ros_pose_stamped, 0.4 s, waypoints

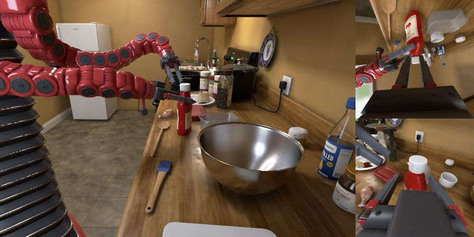R 512 560 151, 27 91 -30, 96 -29 0, 80. L 440 594 201, 76 -34 -56, 43 90 4, 23. Camera 1067 -11 374, -67 65 -37, 70 72 0
right_pose: {position: {x: 0.5117, y: 0.5596, z: 0.1510}, orientation: {x: -0.645, y: -0.482, z: -0.476, w: 0.353}}
right_gripper: {position: 0.0799}
left_pose: {position: {x: 0.4399, y: 0.5935, z: 0.2007}, orientation: {x: 0.203, y: 0.859, z: -0.086, w: 0.463}}
left_gripper: {position: 0.0235}

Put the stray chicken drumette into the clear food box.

right_pose: {position: {x: 0.4930, y: 0.4966, z: 0.1567}, orientation: {x: -0.644, y: -0.482, z: -0.475, w: 0.356}}
left_pose: {position: {x: 0.4147, y: 0.6339, z: 0.1429}, orientation: {x: 0.429, y: 0.843, z: -0.009, w: 0.324}}
left_gripper: {position: 0.0657}
